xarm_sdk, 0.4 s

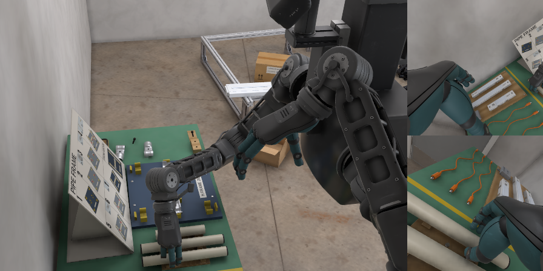R 455 11 794, 1 -1 -100, -2 100 -1, 35, tips 15 22 124, 23 72 125, 6 72 125, -10 40 66. L 293 246 1296, 0 0 -100, -100 0 0, 96, tips 15 12 123, 21 -106 124, 4 -106 125, -13 -107 122. Base. Camera 544 908 1848, -15 -80 -58, -99 17 2
right.set_servo_cartesian([454.6, 11.1, 793.6, -179.3, 0.4, -179.0])
right.set_gripper_position(311)
right.move_thumb(14.9, 22.1, 124.2)
right.move_index(23.3, 72.2, 125.4)
right.move_middle(6.3, 72.3, 125.1)
right.move_ring(-10.1, 40.3, 66.4)
left.set_servo_cartesian([292.7, 245.6, 1296.3, -179.8, -0.2, -90.1])
left.set_gripper_position(850)
left.move_thumb(15.1, 12.0, 123.1)
left.move_index(21.1, -105.7, 124.2)
left.move_middle(4.0, -106.3, 125.3)
left.move_ring(-12.5, -106.8, 121.6)
base.move(0.0, 0.0, 0.0)

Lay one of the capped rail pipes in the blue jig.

right.set_servo_cartesian([454.5, 11.2, 782.6, -179.5, 0.0, -178.5])
right.set_gripper_position(309)
right.move_thumb(15.0, 22.0, 124.2)
right.move_index(23.7, 72.4, 125.4)
right.move_middle(6.4, 71.9, 124.6)
right.move_ring(-10.1, 40.3, 66.6)
left.set_servo_cartesian([292.6, 245.8, 1296.5, -179.8, -0.2, -90.1])
base.move(0.1, 0.0, 0.0)
